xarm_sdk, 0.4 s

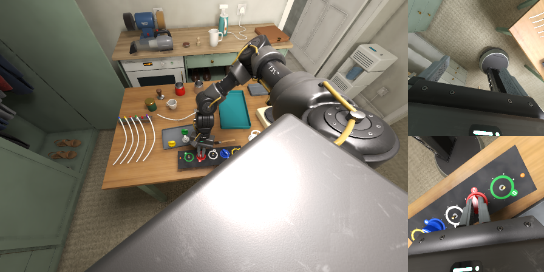R 373 -237 54, -21 27 -94, 78 62 0, 11. L 449 447 411, 0 0 -100, 0 -100 0, 110. Base. Head -38 57. Camera 105 -43 744, 42 -33 -84, -62 -78 0
right.set_servo_cartesian([372.8, -236.5, 54.0, 179.8, -20.1, 128.6])
right.set_gripper_position(85)
left.set_servo_cartesian([448.7, 446.9, 411.4, -180.0, 0.0, 0.0])
left.set_gripper_position(850)
base.move(0.0, 0.0, 0.0)
head.move(-38.4, 57.4)

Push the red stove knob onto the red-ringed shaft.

right.set_servo_cartesian([372.1, -236.6, 45.1, 180.0, -20.1, 128.6])
right.set_gripper_position(0)
left.set_servo_cartesian([448.4, 447.0, 411.0, -180.0, 0.0, -0.1])
head.move(-38.3, 57.3)
